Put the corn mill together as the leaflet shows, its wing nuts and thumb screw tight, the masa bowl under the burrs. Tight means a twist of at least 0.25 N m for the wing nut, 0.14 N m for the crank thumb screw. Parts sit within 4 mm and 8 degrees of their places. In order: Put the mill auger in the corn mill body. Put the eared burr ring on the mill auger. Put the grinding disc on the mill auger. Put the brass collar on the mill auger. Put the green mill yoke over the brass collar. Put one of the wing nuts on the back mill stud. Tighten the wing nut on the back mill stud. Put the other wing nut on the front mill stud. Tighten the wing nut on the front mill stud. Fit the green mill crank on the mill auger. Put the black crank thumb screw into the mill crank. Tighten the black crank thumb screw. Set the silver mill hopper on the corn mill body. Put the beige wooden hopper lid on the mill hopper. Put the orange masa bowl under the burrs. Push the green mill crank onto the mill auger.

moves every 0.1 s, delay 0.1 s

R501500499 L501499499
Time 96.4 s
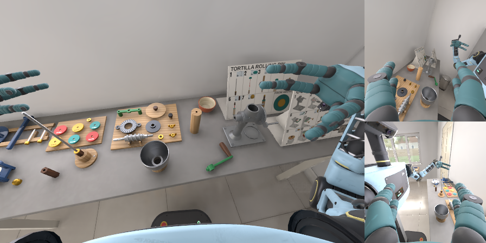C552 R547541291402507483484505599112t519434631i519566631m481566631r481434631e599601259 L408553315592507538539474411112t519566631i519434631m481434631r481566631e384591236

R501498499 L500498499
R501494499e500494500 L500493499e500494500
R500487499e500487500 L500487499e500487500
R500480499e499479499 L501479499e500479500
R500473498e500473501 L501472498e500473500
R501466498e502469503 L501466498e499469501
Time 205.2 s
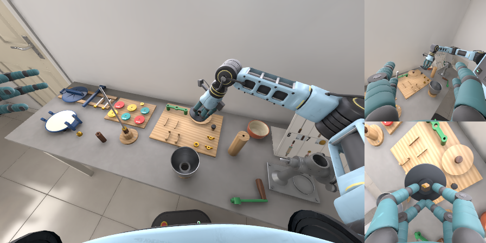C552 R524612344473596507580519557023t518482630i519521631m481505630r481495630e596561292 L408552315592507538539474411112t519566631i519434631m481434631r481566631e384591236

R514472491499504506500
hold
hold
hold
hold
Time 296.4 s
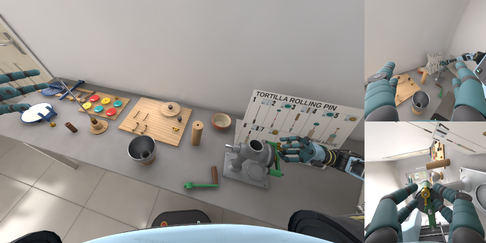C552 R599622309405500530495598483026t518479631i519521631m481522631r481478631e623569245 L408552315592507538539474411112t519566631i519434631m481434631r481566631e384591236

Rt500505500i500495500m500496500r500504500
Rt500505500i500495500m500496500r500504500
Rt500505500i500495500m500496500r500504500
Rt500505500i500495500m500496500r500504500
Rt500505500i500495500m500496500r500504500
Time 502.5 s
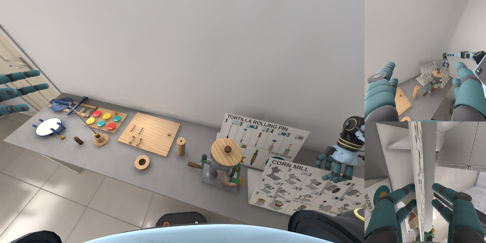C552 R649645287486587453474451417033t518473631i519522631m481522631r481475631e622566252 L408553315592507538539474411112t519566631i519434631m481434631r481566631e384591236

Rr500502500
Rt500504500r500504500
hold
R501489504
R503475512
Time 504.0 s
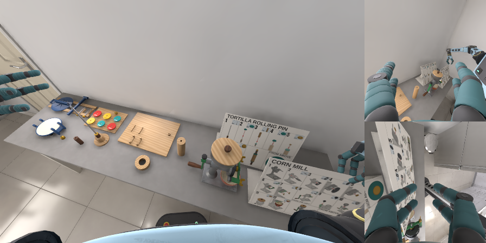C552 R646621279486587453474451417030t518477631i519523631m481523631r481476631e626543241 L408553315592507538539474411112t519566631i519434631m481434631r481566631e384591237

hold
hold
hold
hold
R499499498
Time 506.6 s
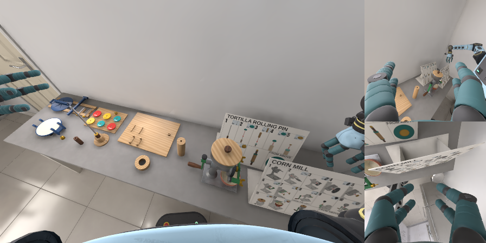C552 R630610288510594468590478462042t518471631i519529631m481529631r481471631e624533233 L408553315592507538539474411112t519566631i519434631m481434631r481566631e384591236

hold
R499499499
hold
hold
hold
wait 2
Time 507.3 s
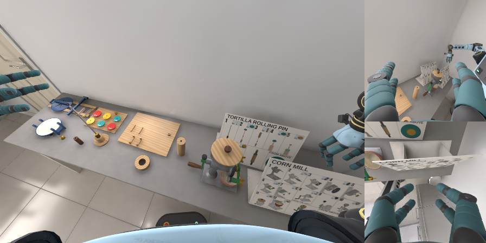C552 R629608289511594469594480473042t518471631i519529631m481529631r481471631e624533233 L408553315592507538539474411112t519566631i519434631m481434631r481566631e384591236

R500500499
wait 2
R500500499 B501502500
B502508500
B504517500
B506527499
B509537499
B511545499
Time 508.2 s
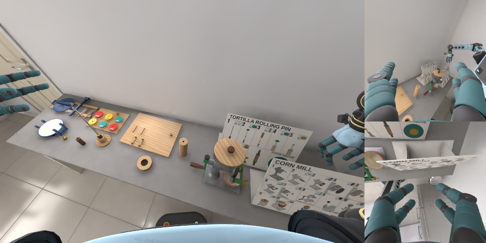C552 R628609289511594469594480473042t518471631i519529631m481529631r481471631e621533234 L407552315592507538539474411112t519566631i519434631m481434631r481566631e382591236

B512552499
B514557499
B515562499
B516565499
B516567499
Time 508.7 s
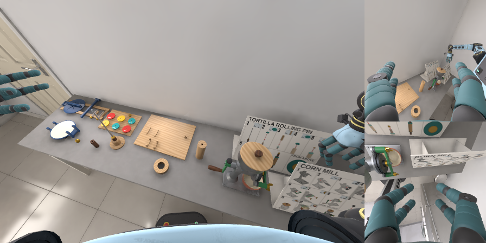C552 R629609289511594469594480473042t518471631i519529631m481529631r481471631e623533233 L408553315592507538539474411112t519566631i519434631m481434631r481566631e384591236

B516567499
B516567498
B516564498
B515560499
B513555499
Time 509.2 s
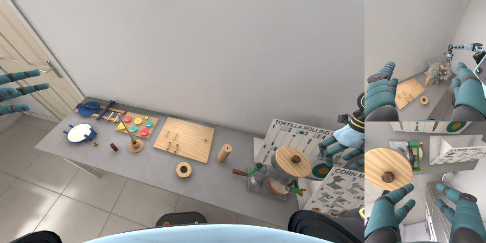C552 R629608289512594469594480473042t518471631i519529631m481529631r481471631e624533233 L408553315592507538539474411112t519566631i519434631m481434631r481566631e385591236

B511549499
B510541499
B508532500
B506523500
B503514500
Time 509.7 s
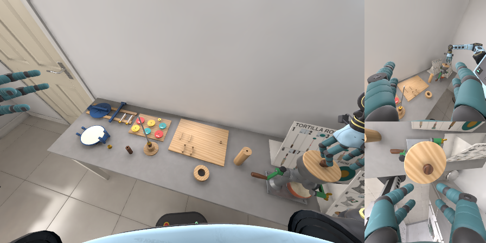C552 R630608289512594469594479473042t518471631i519529631m481529631r481471631e625533233 L408553315592507538539474411112t519566631i519434631m481434631r481566631e385591236

hold
hold
hold
hold
hold
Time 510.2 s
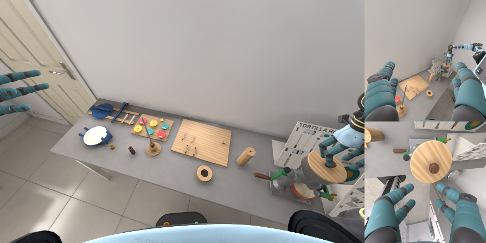C552 R629609289511594469594480473042t518471631i519529631m481529631r481471631e623533233 L408553315592507538539474411112t519566631i519434631m481434631r481566631e384591236

hold
hold
hold
hold
hold
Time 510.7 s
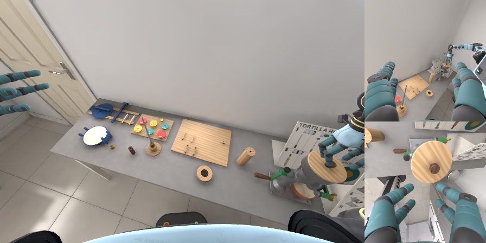C552 R629608289512594469594480473042t518471631i519529631m481529631r481471631e624533233 L408553315592507538539474411112t519566631i519434631m481434631r481566631e384591236

hold
hold
hold
R491506503500491501500
R483514506500480502500
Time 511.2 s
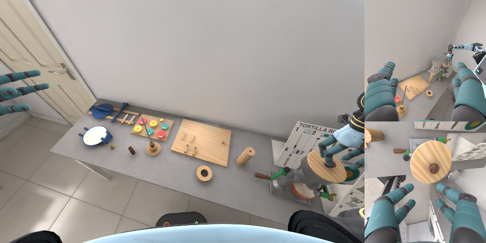C552 R629609289511594469594480473042t518471631i519529631m481529631r481471631e624533233 L408553315592507538539474411112t519566631i519434631m481434631r481566631e384591236

R473523511499468503500
R466529514498461504500
R463533516497457504500
R463536516497454504500
R467540515496454503500
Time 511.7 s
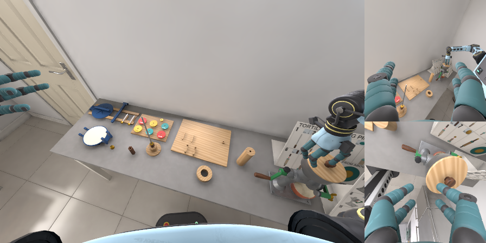C552 R620617294519594473598483512042t518471631i519529631m481529631r481471631e625539238 L408553315592507538539474411112t519566631i519434631m481434631r481566631e384591236

R473544513495453503500
R481550510494454503500
R488555508493454503500
R497559505492455502500
R502560502492457501500
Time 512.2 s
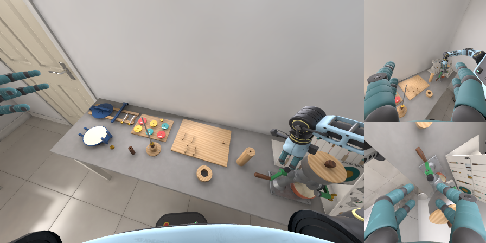C552 R610635299530594481572491569042t518471631i519529631m481529631r481471631e625554246 L408553315592507538539474411112t519566631i519434631m481434631r481566631e384591236

R506554500493463501500
R506543499495471501500
R505528499497481500500
hold
hold
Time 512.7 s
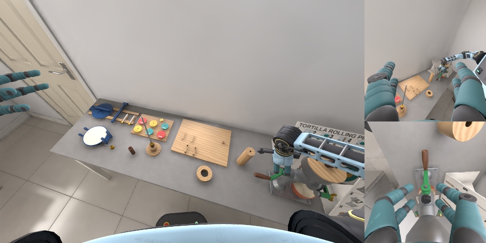C552 R611655301535593488532500595042t518471631i519529631m481529631r481471631e623565249 L408553315592507538539474411112t519566631i519434631m481434631r481566631e384591236

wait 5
R501499499
hold
hold
hold
R505512498
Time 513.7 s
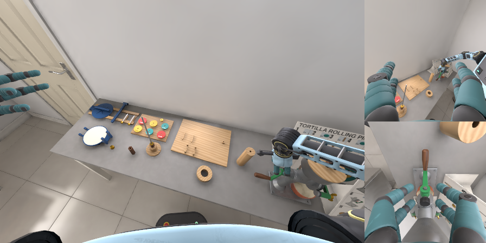C552 R612656301536593489529500596042t518471631i519529631m481529631r481471631e623566249 L408553315592507538539474411112t519566631i519434631m481434631r481566631e384591236

R509523496
R511529495
R511528495500500501500
R509524496
R508520496
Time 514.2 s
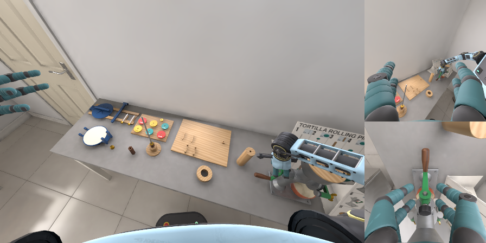C552 R615664300536593489529500596042t518471631i519529631m481529631r481471631e622569249 L408553315592507538539474411112t519566631i519434631m481434631r481566631e384591236

R505513497
R503507498
hold
hold
hold
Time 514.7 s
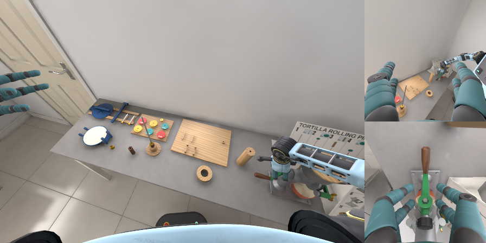C552 R617669299535593489529500596042t518471631i519529631m481529631r481471631e622571250 L408553315592507538539474411112t519566631i519434631m481434631r481566631e384591236

Rt500505500i500495500m500495500r500504500
hold
Rt500505500i500495500m500495500r500504500
Rt500505500i500495500m500495500r500504500
Rt500505500i500495500m500495500r500504500
Rt500505500i500495500m500495500r500504500
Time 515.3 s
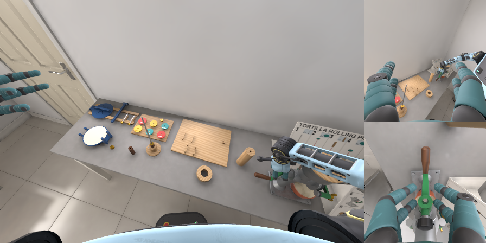C552 R617669299535593489529500596031t518477631i519524631m481524631r481475631e622571250 L408553315592507538539474411112t519566631i519434631m481434631r481566631e384591236

Rt500505500i500495500m500499500r500504500
Rt500505500i500495500m500501500r500499500
Rt500505500i500495500
Rt500505500i500495500
Rt500505500i500495500m500499500
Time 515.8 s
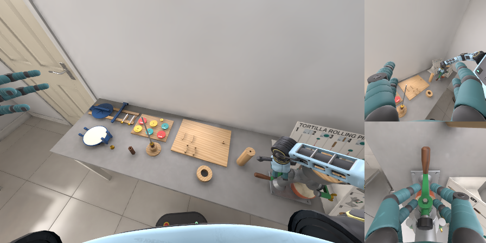C552 R617669299535593489529500596016t518484631i519517631m481523631r481477631e622571250 L408553315592507538539474411112t519566631i519434631m481434631r481566631e384591236

Rt500505500i500495500
Rt500505500i500495500
Rt500505500i500495500
Rt500505500i500495500
Ri500495500
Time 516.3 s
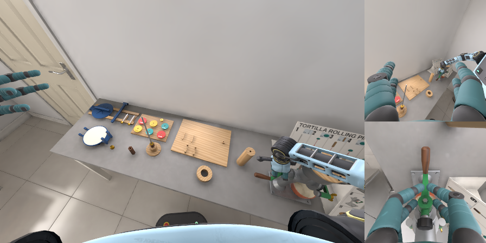C552 R617669299535593489529500596001t518492631i519509631m481523631r481476631e622571250 L408553315592507538539474411112t519566631i519434631m481434631r481566631e384591236

Ri500497499m500495499r500503500
Rt500506497i500491496m500488497r500511498
Rt500503498i500495497m500492498r500506499
hold
hold
hold
hold
hold
hold
hold
hold
hold
Ri500496498
hold
Rt500502499
hold
hold
hold
hold
hold
hold
Ri500497499
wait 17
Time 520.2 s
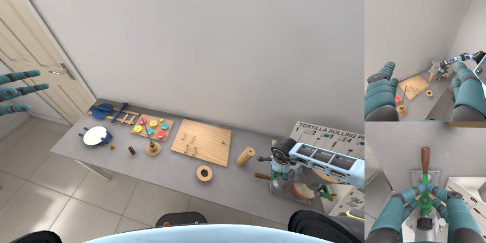C552 R617669299535593489529500596000t518494631i519507631m481521631r481478631e622571250 L408553315592507538539474411112t519566631i519434631m481434631r481566631e384591236

hold
hold
R499499499
R498499499
hold
R498500499
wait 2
R499499499
